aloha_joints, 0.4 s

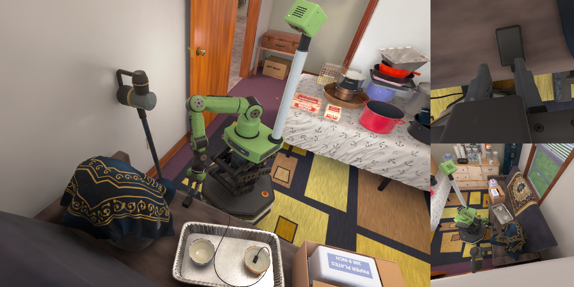R joints 27 74 40 112 26 -19 -38, 445 27 94, 33 14 -93, 39 -92 0, 30. Torso joints 17. Camera 957 677 1133, -54 -54 -64, -75 66 7
[0.476, 1.297, 0.704, 1.960, 0.450, -0.328, -0.666, 0.32, 0.017]

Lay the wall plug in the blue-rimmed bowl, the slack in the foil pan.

[0.511, 1.313, 0.681, 1.936, 0.418, -0.318, -0.713, 0.32, 0.017]
